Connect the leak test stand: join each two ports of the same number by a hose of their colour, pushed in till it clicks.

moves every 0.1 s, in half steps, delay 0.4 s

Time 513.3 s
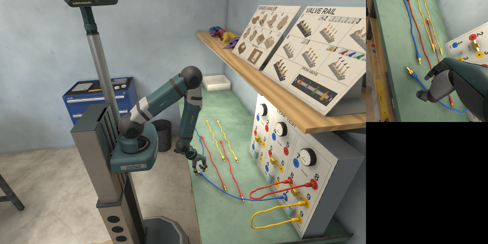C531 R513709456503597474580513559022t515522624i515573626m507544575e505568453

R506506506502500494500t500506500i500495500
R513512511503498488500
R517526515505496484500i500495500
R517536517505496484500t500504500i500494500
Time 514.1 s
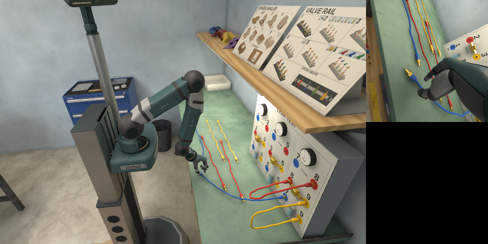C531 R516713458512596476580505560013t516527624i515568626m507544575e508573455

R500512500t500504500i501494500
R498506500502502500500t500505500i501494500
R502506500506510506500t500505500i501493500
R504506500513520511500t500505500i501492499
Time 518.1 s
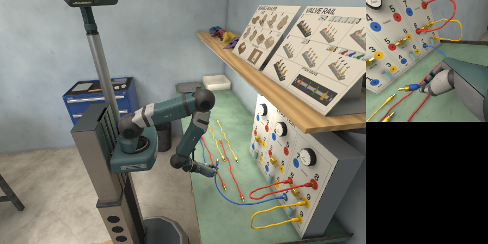C531 R535697448561548563563518425000t513536625i517551626m507545562e517588438

R562430435517526515500t506535484i507467482
R562430435517526515500t507538481i508464479
R562432435517526515500t508542478i509461476
R564434435517526515500
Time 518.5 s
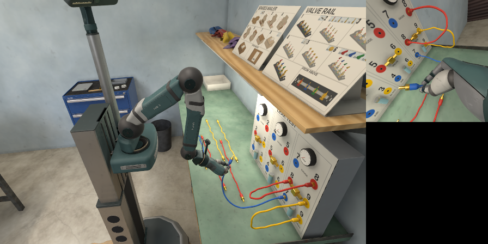C531 R550680434568548556542536417000t513536625i517552626m507545562e504562430

R568436437517524515500
R574442437517524515500
R580452440515522513500
R582464444515520511500
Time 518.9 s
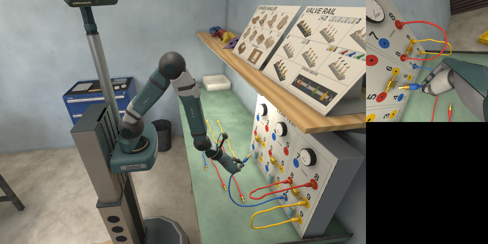C531 R563665422573548549522550417000t513536625i517552626m507545562e488547426

R575476455509514507500
R564488465
R544496477500502500500
R527502486
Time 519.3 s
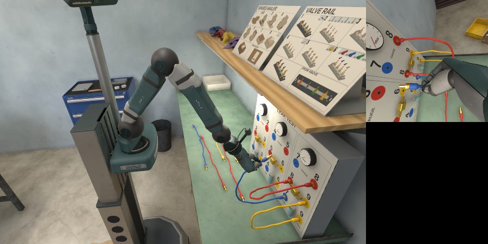C531 R579653409576550542504561421000t513536625i517552626m507545562e482542424

R512502493t507539480i508463478
Rt506533485i506470484
R500502498t505525490i505477489m500501499
Rt505523492i504479491
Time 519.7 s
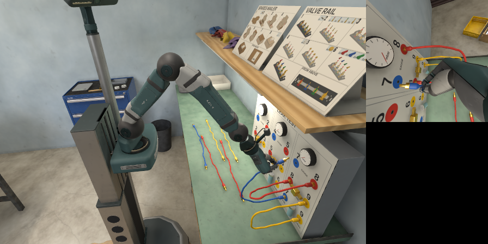C531 R590651403576551540498563423000t513536625i517552626m507545562e487546421

hold
Rm500500501
Rt505523492
Rm500499501
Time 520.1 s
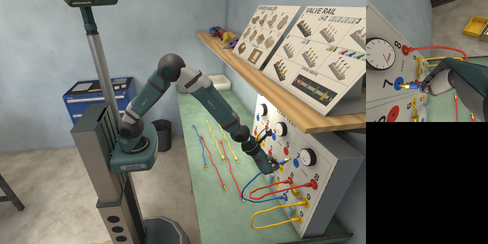C531 R591650402577551540498563423000t513536625i516552626m507545562e488547421

hold
hold
R502506500500500504500
R506512500503500510500
R514518499503498518500
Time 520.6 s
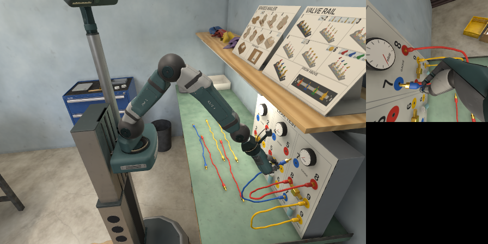C531 R591651402577551540498563423000t512536625i516552626m507545562e488547421

R520518499504496526500
R520512499504496522500
R516508499
hold
hold
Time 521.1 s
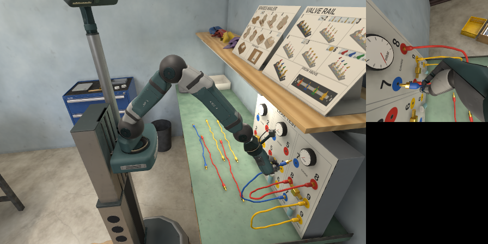C531 R592652402574554540496564423000t512536625i516552626m507545562e490549420

hold
R504502500
R506502500
R508502501
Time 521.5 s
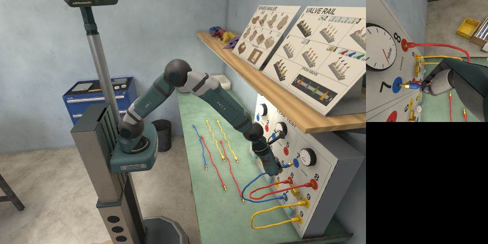C531 R595654402566561543489564424000t512536625i516552626m507545562e493552420

R508500501
R506498502
R504496500
R502494500
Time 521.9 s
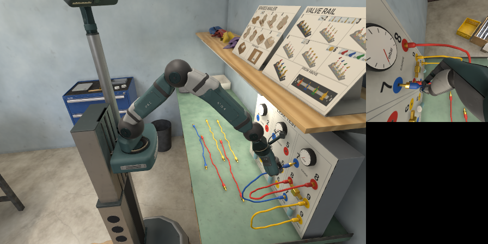C531 R596654402567561543490564424000t512536625i516552626m507545562e494552420

R500492498
R502492500t505524491i505477490
R504492500t505528488i505473487
R504488500t506532486i506470485
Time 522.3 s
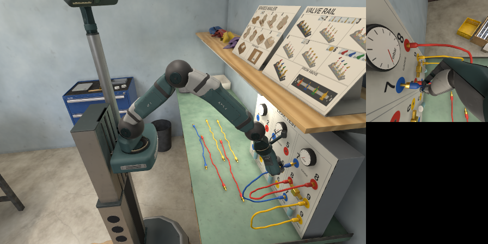C531 R597654402567561543490565424000t512536625i516552626m507545562e494552420

R506486500t507535483i507467481
R510490499t507538481i508464479
R516496501t508542477i509461475
R520502503t508541478
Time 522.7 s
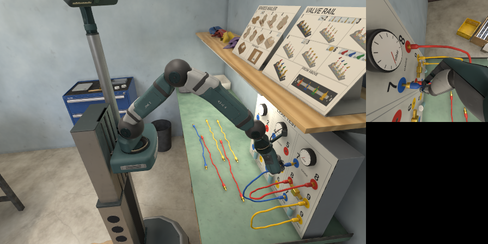C531 R597652402567561543490565424000t512536625i516552626m507545562e493552420

R524502502
R526502502500498500500
R526500502
R530502502
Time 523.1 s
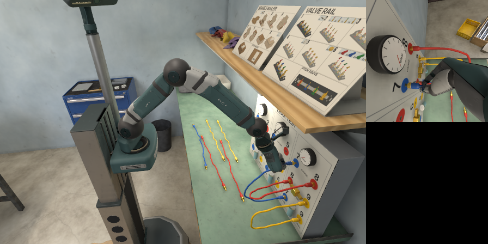C531 R598649402566561543490565424000t513537625i516552626m507545562e493551420

R532502502
R530502502500500496500
hold
Rt508537481i508462478
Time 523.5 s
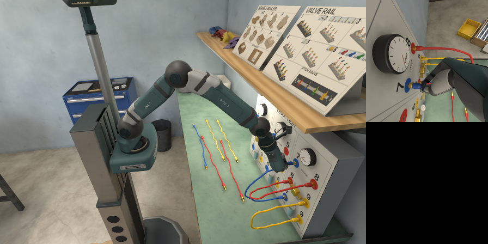C531 R600649402565562544490564424000t512537625i516553626m507545562e495553420

R522500500t508536482i508464479m500500501
Rt508537481i508463478
Rt508533484i507465481
Rt507528488i506469485m500500501
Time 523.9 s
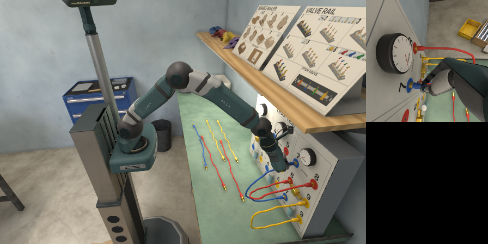C531 R602650402565562544490564424000t512538625i516553626m507545562e496554420

Rt507525490i505472487
R514502501t507517494i504481492m500499503
R506502500t506498499i500502499m500499507
R500502498500502498500t506484501i499517500m500499508
R492498495t507481501i499519499m500500507
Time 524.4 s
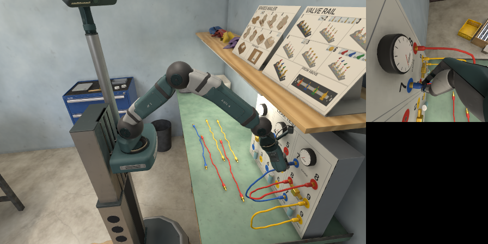C531 R602649402566562544490564424000t510539624i516554626m507545564e496554420

R471494486500504500500t505482501i499517499m500500502
R448486480500504500500t501492500i500507499m499500502
R420478474494500500500t500498500i500501500
R395474467488492501500t500501500
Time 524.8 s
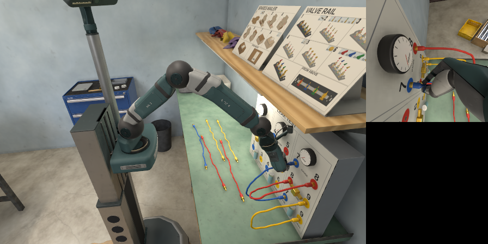C531 R602649402566561543491564424000t511536624i516558626m507544570e495553420

R378480473484486501500m500500501
R372490483482480503500
R378508507480476503500
R386524530480470503500
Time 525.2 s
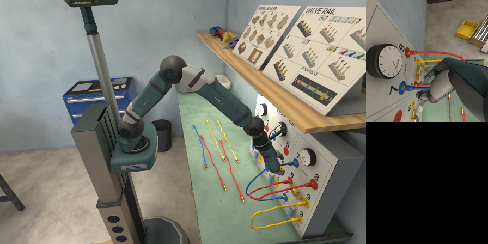C531 R592646399567561542490563423024t515520625i515573625m506543574e488547420

R410542561480462503500
R436556585480454503500
R465564603480448503500
R484566609480446501500
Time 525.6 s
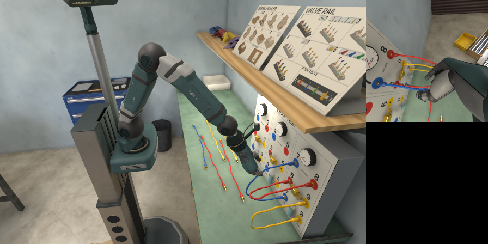C531 R567643396561567542499553415022t516521625i515573625m506543574e470536421

R492566615480444499500
R496564619480442499500
R507564620480440499500
R515566621480440497500
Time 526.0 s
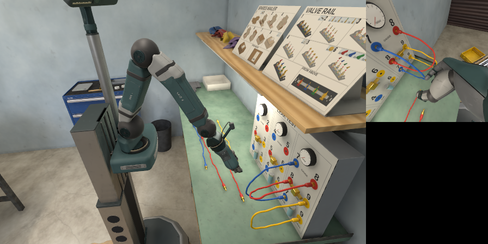C531 R552654411546575548526541412022t516521625i515573625m506543574e467534425

R523564621480440495500
R529562620479442493500
R537562620479444493500
R543562619479446491500
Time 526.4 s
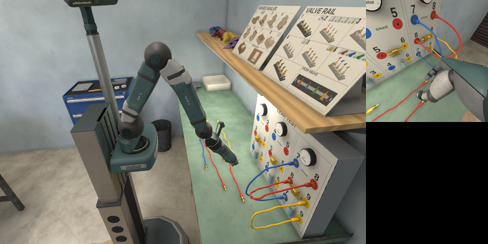C531 R550667434526582551560528425022t516521625i515573625m506543574e478539430

R544564617479446491500
R546568613481448489500
R546574605481452489500
R543578597481456489500
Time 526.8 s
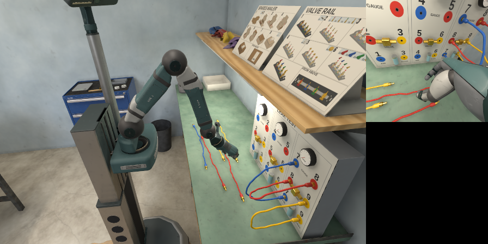C531 R555680457508589545586516452022t516521625i515573625m506543574e491549440

R534576576485466491500
R522570553491476493500
R512554529496488494500
R507538514
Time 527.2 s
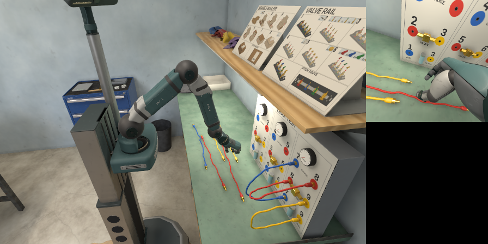C531 R563694478499595532599506485022t516521625i515573625m506543574e502563453

R502520504
R500508502500500500500
hold
hold
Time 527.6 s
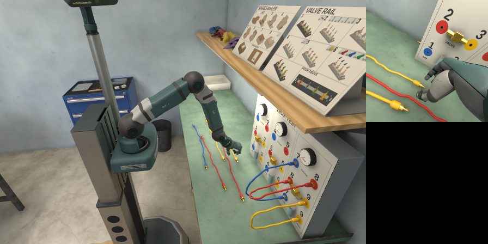C531 R568707489499597524600500504022t516521625i515573625m506543574e508577460

hold
R507506510500498500500t500506500i500495500
R514510521
R521520535500496500500i500495500
R525530540500494500500t500505500i500495500
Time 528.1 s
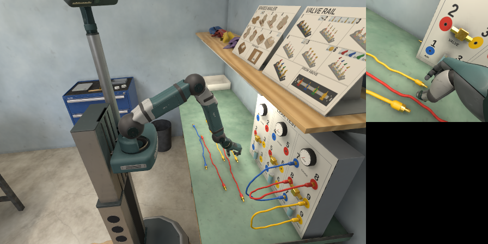C531 R569710490499597524600500504022t516521625i515573625m506543574e509579461

R520540533t500505500i500495500
R514546521t500505500i500495500
R505538510t499505500i500494500
R502526502t499505500i500494500
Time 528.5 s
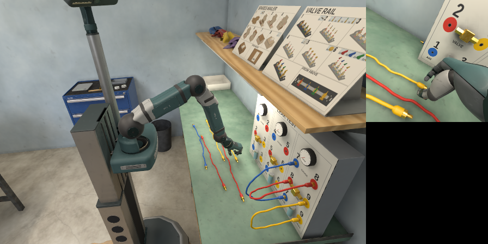C531 R571711494498597524600500506015t516526625i515569626m506543574e510582463

R500514500500500498500t499505500i500494500
R500506500498498498500t500505500i501494500
R502506502492490499500t500506500i501494500
R504508504484480497500t500507499i501494499
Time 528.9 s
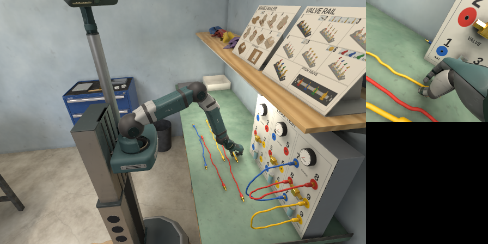C531 R574719499497597524600501508006t516532625i516563626m506543574e512590465

R506508506476468496500t500508499i501493499
R508508505469458492500t500510499
R509508507467452488500t499508498i500497499
R507508508467450486500t500512496i501492497m500500499
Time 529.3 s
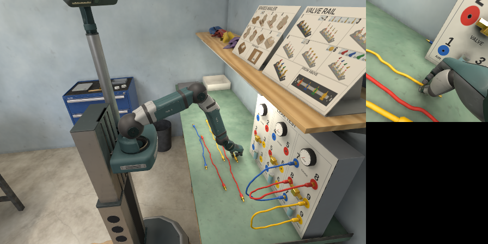C531 R574720499498597522599500511000t516535625i516556626m506543574e512591466

R503508508467448482500t500517495i502488496m500500497
R503510508469450480500t500519494i502487495
R501510508470450476500t500521494i502487495m500500497
R501510508472452474500m500500497
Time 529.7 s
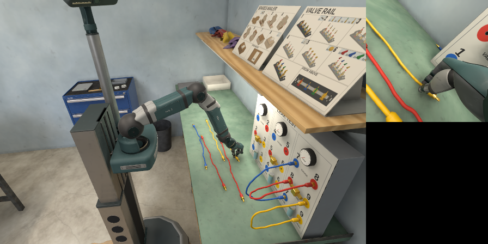C531 R576720500500600502593499537000t516535627i517554626m506543574e512592467

R499512508474454470500t500522494i502487495m500500497
R497512508475454466500m500500497
R494514506475456462500m500500497
R494514506477460460500m500500497
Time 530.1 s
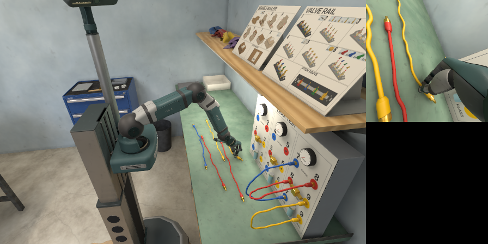C531 R577720501513598485577500564000t516534627i517552626m506544572e511592469

R494516506479464455500m500500497
R494516504481468453500m500500497
R494516502485476459500
R496516502490484469500m500501498
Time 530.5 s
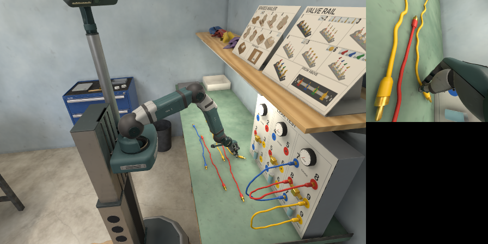C531 R578720502544586476549500587000t516536627i516553626m506544568e510594471

R498512502495492482500
R498510502497496492500
hold
hold
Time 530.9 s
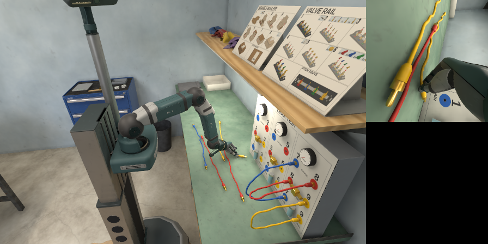C531 R578721503570568478530500595000t516535627i516553626m506544564e510600473

hold
hold
R490496499
R479480493498498500500t501530489i505476489m500500501
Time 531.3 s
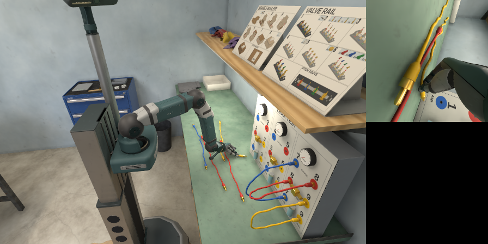C531 R578721504578559480525500597000t517535627i516553626m506545563e511603474

R466454478488494499500t503542481i508465481
R457434457478490498500t503544479i508463479
R465440426464488499500t503541482i507466482m500500499
R479462401456488499500t503545479i508464479
